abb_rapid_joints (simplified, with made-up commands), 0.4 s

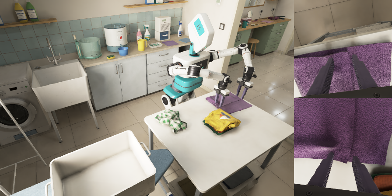R joints 114 14 -115 99 -69 66 -1, 421 -19 39, 2 3 -100, 98 -22 1, 46. L joints 117 46 -124 102 -72 71 -52, 463 235 39, 0 -5 -100, 99 -17 0, 44. Torso joints 261. Base. Camera 1058 -1193 952, -68 45 -57, 57 82 -3
T_ROB_R: MoveAbsJ [113.7,13.8,-115.5,99.4,-69.3,66.4,-0.9], v10, fine, tool0;
T_ROB_R: g_MoveTo 45.6;
T_ROB_L: MoveAbsJ [117.0,45.9,-124.1,102.1,-71.7,71.0,-52.1], v10, fine, tool0;
T_ROB_L: g_MoveTo 43.9;
Set_torso [260.9];
Set_base [0.0,0.0,0.0];

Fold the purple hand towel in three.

T_ROB_R: MoveAbsJ [111.8,13.3,-116.6,99.2,-71.0,64.8,-0.4], v50, fine, tool0;
T_ROB_L: MoveAbsJ [114.8,45.4,-124.6,101.6,-73.0,69.1,-51.9], v50, fine, tool0;
Set_base [0.0,-0.1,0.0];
